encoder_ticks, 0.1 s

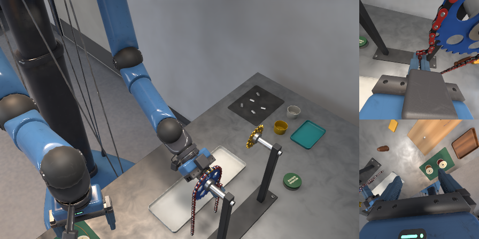R joints 0 47 69 0 -115 -157, 679 -215 295, 2 0 -100, -38 -92 -1, 94. L joints -11 17 71 -30 -33 35, 726 148 142, 87 10 -49, 12 -99 0, 8. Torso joints 817. Camera 1093 -289 1032, -54 43 -73, 63 78 0
2047,2587,2829,2048,741,256,94,1919,2247,2858,1705,1676,2447,8,817

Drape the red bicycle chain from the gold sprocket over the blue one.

2047,2587,2829,2048,741,256,94,1919,2248,2857,1706,1677,2446,26,817
